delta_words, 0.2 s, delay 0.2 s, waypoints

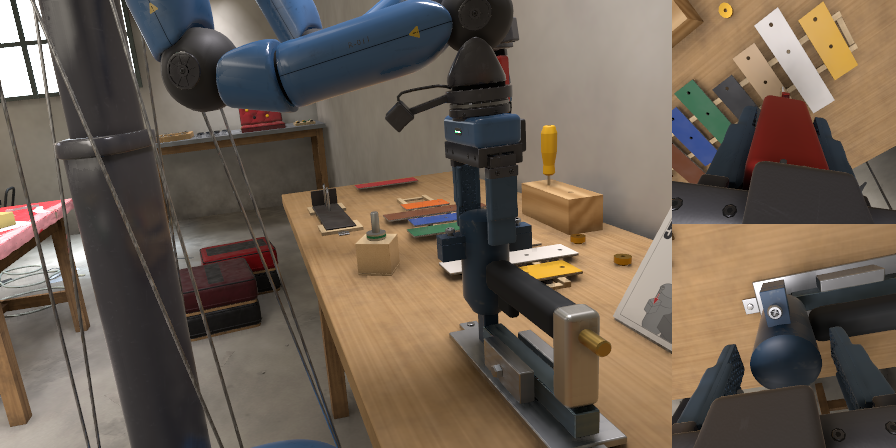R 152 172 595, 0 100 0, 17 0 -99, 76. L 255 50 897, 10 99 -7, -59 0 -80, 46. Base. Camera 328, -3 25 97, 99 11 0

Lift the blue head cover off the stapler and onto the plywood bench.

R right 0 cw 1 close 40 L up 1 tipleft 1 close 10 B500500500
